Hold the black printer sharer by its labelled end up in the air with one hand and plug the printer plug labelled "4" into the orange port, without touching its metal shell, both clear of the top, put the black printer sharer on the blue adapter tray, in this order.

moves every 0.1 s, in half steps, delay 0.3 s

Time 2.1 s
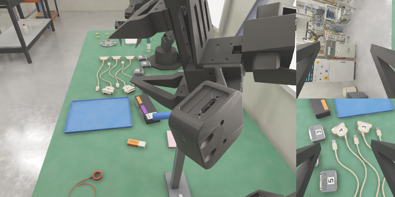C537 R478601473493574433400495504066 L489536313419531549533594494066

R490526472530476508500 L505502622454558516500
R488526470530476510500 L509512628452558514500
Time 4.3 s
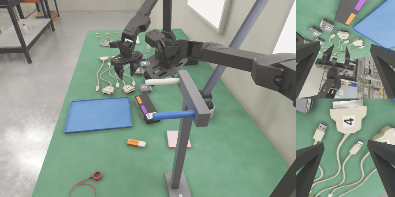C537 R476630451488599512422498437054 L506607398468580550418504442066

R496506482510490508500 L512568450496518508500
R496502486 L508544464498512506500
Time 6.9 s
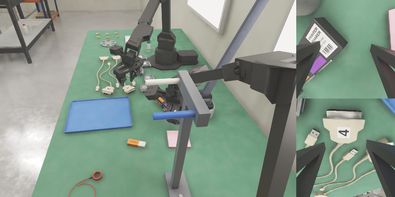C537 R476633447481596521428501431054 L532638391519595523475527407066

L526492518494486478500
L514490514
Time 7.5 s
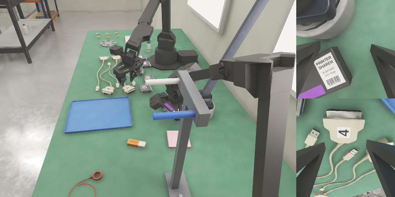C537 R476633447481596521428501431054 L541639394539590518498520402066

R494508508500506502500 L488504526
R494512510500508502500 L490504520
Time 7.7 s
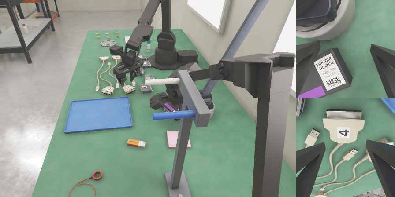C537 R476633447481596521428501431054 L541639394540590518499520402066

R494514510500510502500 L488502512502504504500
R494514508500510502500 L484496506500508508500
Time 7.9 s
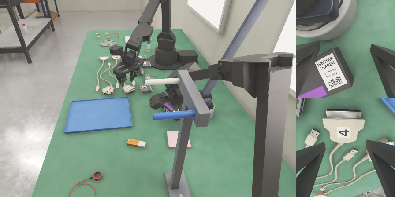C537 R476633448481596521427501432054 L541640395540590518499520402066

R494514508498508502500 L476482502502518514500
R496512506498508504500 L468468500506528520500
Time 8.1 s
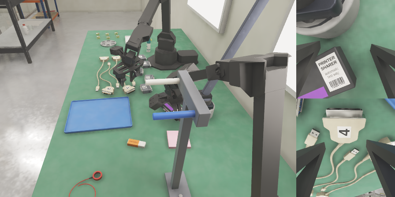C537 R476635448481596522425501433054 L540641396540590518499520402066

R498512504 L458462498510542528500
R498512502500506502500 L448458496514554534500
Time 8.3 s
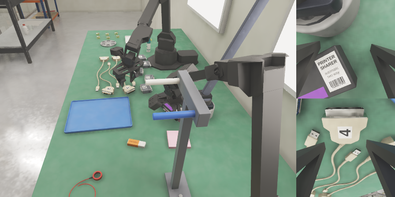C537 R475635449482596522424501435054 L540641396539591517497519402066

R498512500 L438458502520566540500
R500512500 L434460508526578546500
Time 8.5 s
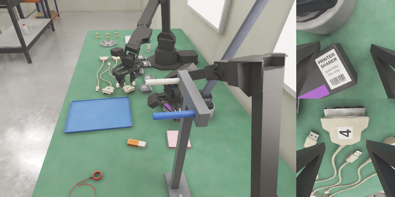C537 R475637450482596522422500437054 L538641395535593513488518402066

R498512498 L434464510538584550500
R498512498 L440468512548588554500
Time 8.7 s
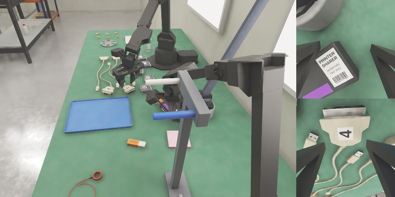C537 R475638450482596523421500438054 L534641393529595509471518406066

R498512498498500502500 L448470512552588556500
R498510500 L452468514552584558500
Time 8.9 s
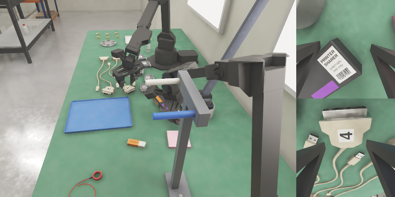C537 R475639450482596523421500438054 L529641393521597508449518416066

R498508500 L460466518550576558500
R498506500 L470468520548566552500
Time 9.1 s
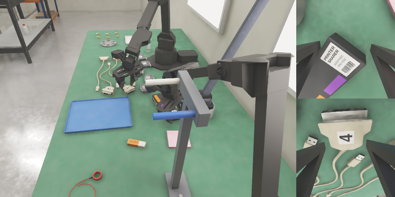C537 R475640450482596523421500439054 L526641393513598513433518428066

R498506500 L484482522544552540500
L496496522540538526500
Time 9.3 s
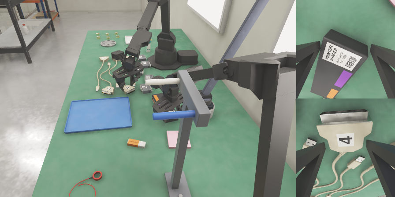C537 R475641450482596523421499439054 L523641394503597523415515449066

R498504500 L502498526536522514500
R498504500 L502494526530508508500
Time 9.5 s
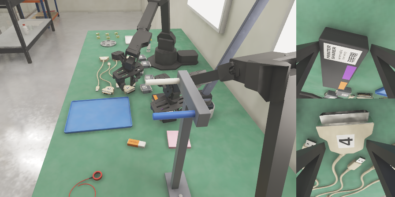C537 R475641450482596523421499439054 L520641395494593536404504473066

L500492520
L498494512
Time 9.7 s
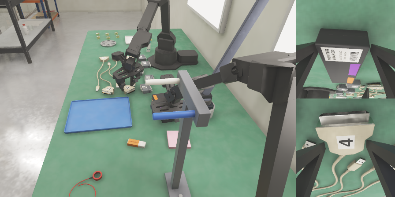C537 R475642450481596523421499439054 L520642396493589545401500485066

hold
hold
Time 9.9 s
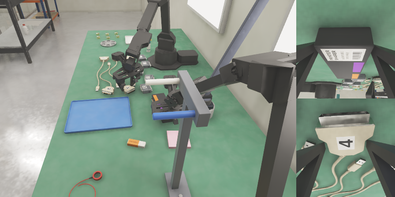C537 R475642450481596523421499439054 L520642398493586551401499488066

L500502502506496500500
R498500500500500500460 L500506502508492500460
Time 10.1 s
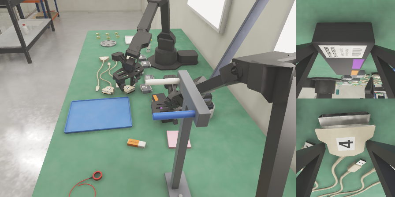C537 R475642450481596523421499439054 L520642399492584554401499487066

R498500500500500500460 L500506502506492500460
R498500500500500500460 L500504502504492500460
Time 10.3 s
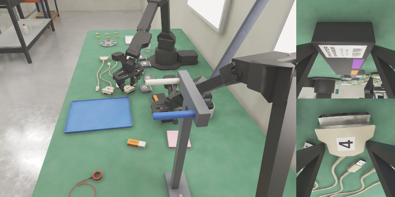C537 R475642450481596523421499439054 L520642399492584554401499486066

R498498500500500500460 L500502500502496500490
R498492498498500502490 L500496506502498500490
